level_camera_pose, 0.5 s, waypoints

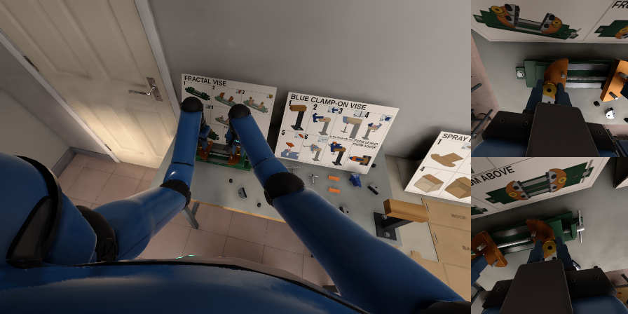R 13 733 496, 0 100 -1, 96 0 -28, 27. L -153 732 534, 0 100 0, 92 0 -39, 27. Base. Camera 1716, 0 84 54, 100 0 0
R503683374500600499596500472027 L462683383500600500592500461027 B500500500

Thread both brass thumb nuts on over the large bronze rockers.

R503683374499600500517500401000 L462683383499600500505500400000
